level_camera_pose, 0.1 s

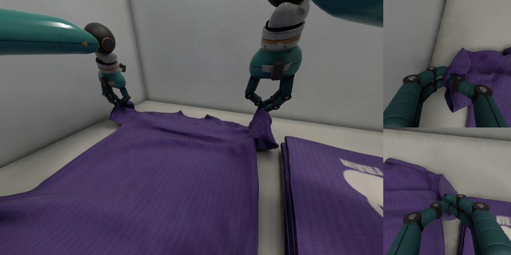R 195 119 328, 24 91 33, 94 -14 -31, 0, tips 0 -5 143, 12 5 145, -12 7 146. L -304 176 517, -22 90 37, 95 29 -14, 0, tips 0 5 142, 12 -7 145, -12 -6 144. Base. Head 10 30. Camera 259, 0 50 87, 100 0 0
R549530332524591533594486469000t500500500i500500500m500500500 L424544379478590537595529486000t500500500i500500500m500500500 B500500500 E500500

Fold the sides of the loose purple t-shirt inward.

R545528333522591535595488471000t500510495i500492496m500491496 L425543379478590538595529486000t500477486i500520490m500519490
